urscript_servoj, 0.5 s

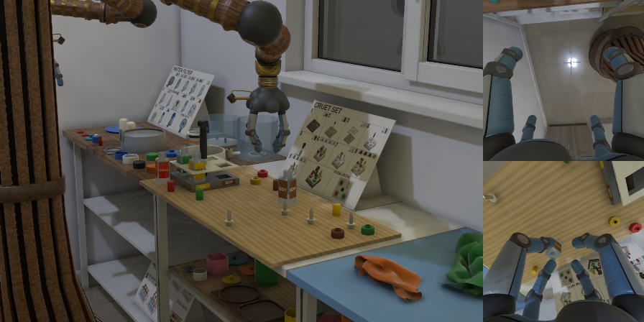R joints 56 72 -111 110 65 -77 46, 582 -235 190, 0 0 -100, 97 25 0, 53, tips 0 -36 179, 36 0 179, 0 37 179, -36 0 179. L joints 21 68 100 130 -66 -97 -21, 111 654 310, 0 0 -100, 66 -75 0, 195, tips 0 110 179, 110 0 179, 0 -110 179, -110 0 179. Torso joints 559. Base. Camera -548 -2062 698, 48 84 -25, 87 -49 0
servoj([0.9698, 1.2513, -1.9436, 1.9173, 1.1328, -1.3473, 0.8024]) # right
rq_move(185) # right
set_thumb([0.000, -0.036, 0.179]) # right
set_index([0.036, 0.000, 0.179]) # right
set_middle([0.000, 0.037, 0.179]) # right
set_ring([-0.036, 0.000, 0.179]) # right
servoj([0.3604, 1.1873, 1.7536, 2.2768, -1.1578, -1.6856, -0.3583]) # left
rq_move(0) # left
set_thumb([0.000, 0.110, 0.179]) # left
set_index([0.110, 0.000, 0.179]) # left
set_middle([0.000, -0.110, 0.179]) # left
set_ring([-0.110, 0.000, 0.179]) # left
set_torso([0.559])
set_base([0.000, 0.000, 0.0000])

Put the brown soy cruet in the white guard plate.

servoj([1.0050, 1.2538, -1.9728, 1.7677, 1.1579, -1.2593, 0.5782]) # right
rq_move(186) # right
set_thumb([0.000, -0.036, 0.178]) # right
set_middle([0.000, 0.036, 0.178]) # right
set_ring([-0.036, 0.000, 0.178]) # right
